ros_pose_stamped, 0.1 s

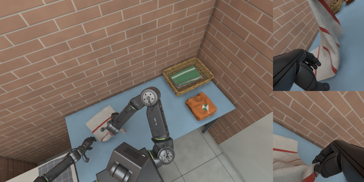R 430 -55 289, 7 -3 -100, 93 -35 8, 0, tips 9 34 103, 18 44 106, 1 44 106, -11 39 103, -24 40 92. L 410 180 117, 11 -14 -98, -63 76 -18, 44, tips 13 -11 105, 18 -67 105, 3 -68 105, -10 -68 102, -23 -70 91. Base. Camera -30 -69 1328, 49 -18 -85, -45 -89 -7
right_pose: {position: {x: 0.4299, y: -0.0547, z: 0.2891}, orientation: {x: 0.821, y: 0.569, z: 0.023, w: 0.032}}
right_gripper: {position: 0.0000}
right_thumb: {thumb_x: 0.0087, thumb_y: 0.0341, thumb_z: 0.1031}
right_index: {index_x: 0.0180, index_y: 0.0438, index_z: 0.1059}
right_middle: {middle_x: 0.0008, middle_y: 0.0443, middle_z: 0.1065}
right_ring: {ring_x: -0.0107, ring_y: 0.0394, ring_z: 0.1028}
right_little: {little_x: -0.0235, little_y: 0.0399, little_z: 0.0922}
left_pose: {position: {x: 0.4101, y: 0.1800, z: 0.1166}, orientation: {x: -0.339, y: 0.936, z: -0.085, w: 0.030}}
left_gripper: {position: 0.0442}
left_thumb: {thumb_x: 0.0128, thumb_y: -0.0109, thumb_z: 0.1045}
left_index: {index_x: 0.0177, index_y: -0.0675, index_z: 0.1051}
left_middle: {middle_x: 0.0034, middle_y: -0.0679, middle_z: 0.1051}
left_ring: {ring_x: -0.0104, ring_y: -0.0682, ring_z: 0.1020}
left_little: {little_x: -0.0232, little_y: -0.0697, little_z: 0.0915}
base: {forward: 0.0000, left: 0.0000, turn_left: 0.000}

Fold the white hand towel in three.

right_pose: {position: {x: 0.4328, y: -0.0599, z: 0.2620}, orientation: {x: 0.779, y: 0.624, z: 0.038, w: 0.043}}
right_thumb: {thumb_x: 0.0155, thumb_y: 0.0578, thumb_z: 0.0915}
right_index: {index_x: 0.0161, index_y: 0.0277, index_z: 0.0986}
right_middle: {middle_x: 0.0042, middle_y: 0.0342, middle_z: 0.1016}
right_ring: {ring_x: -0.0104, ring_y: 0.0393, ring_z: 0.1024}
left_pose: {position: {x: 0.4101, y: 0.1800, z: 0.1167}, orientation: {x: -0.339, y: 0.936, z: -0.085, w: 0.030}}
left_gripper: {position: 0.0445}
left_thumb: {thumb_x: 0.0128, thumb_y: -0.0107, thumb_z: 0.1045}
left_index: {index_x: 0.0177, index_y: -0.0679, index_z: 0.1051}
left_middle: {middle_x: 0.0034, middle_y: -0.0680, middle_z: 0.1050}
left_ring: {ring_x: -0.0104, ring_y: -0.0684, ring_z: 0.1020}
left_little: {little_x: -0.0231, little_y: -0.0699, little_z: 0.0914}
